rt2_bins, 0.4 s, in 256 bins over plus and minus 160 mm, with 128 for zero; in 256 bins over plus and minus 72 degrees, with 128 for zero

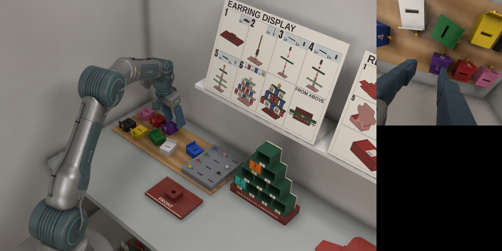R 675 203 61, 17 0 -98, -1 100 0, 49. Base. Camera -416 -935 1277, 57 54 -62, 69 -72 0

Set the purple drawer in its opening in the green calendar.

0 113 139 130 128 109 128 116 128 128 128
